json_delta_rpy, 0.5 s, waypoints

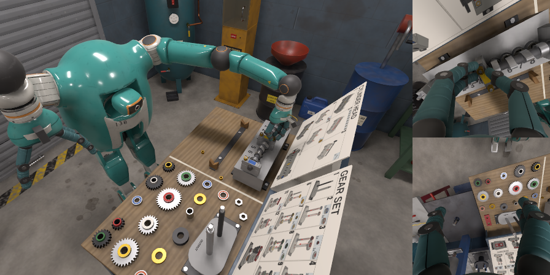R 418 -319 1205, 0 0 -100, 0 100 0, 126, tips 0 -75 146, 12 74 147, -12 74 147. L 639 345 978, -1 -2 -100, -30 -95 2, 11, tips 0 15 146, 12 -13 147, -12 -13 146. Base. Camera 901 -342 1629, -49 53 -70, 73 69 1

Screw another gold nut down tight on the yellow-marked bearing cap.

{"right": {"position": {"x": -0.1, "y": 0.2, "z": 0.1}}, "left": {"position": {"x": 2.5, "y": 1.1, "z": -0.2}, "rotation": {"roll": 1.0, "pitch": 0.5, "yaw": 65.5}, "grip": 0.13, "thumb": {"thumb_x": 0.0, "thumb_y": 1.5, "thumb_z": -0.7}, "index": {"index_x": 0.0, "index_y": -3.6, "index_z": -0.1}, "middle": {"middle_x": 0.0, "middle_y": -3.0, "middle_z": 0.0}}, "base": {"forward": -0.1, "left": 0.1, "turn_left": 0.0}}
